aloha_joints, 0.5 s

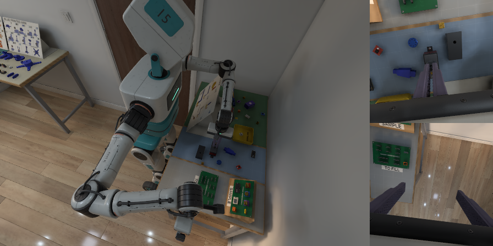R joints 145 86 -126 104 98 -108 17, 358 -483 263, 0 0 -100, 0 -100 0, 128. L joints 93 5 -102 90 93 -78 -6, 409 -39 96, 0 0 -100, -100 1 0, 6. Torso joints 382. Base. Camera 368 -598 971, -16 59 -79, 95 30 3
[1.623, 0.094, -1.787, 1.576, 1.624, -1.361, -0.110, 0.05, 2.531, 1.506, -2.195, 1.808, 1.706, -1.882, 0.305, 1.00, 0.382, 0.000, 0.000, 0.000]

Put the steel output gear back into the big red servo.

[1.597, 0.090, -1.804, 1.568, 1.599, -1.343, -0.109, 0.00, 2.530, 1.506, -2.195, 1.808, 1.706, -1.882, 0.305, 1.00, 0.382, 0.000, 0.000, 0.000]
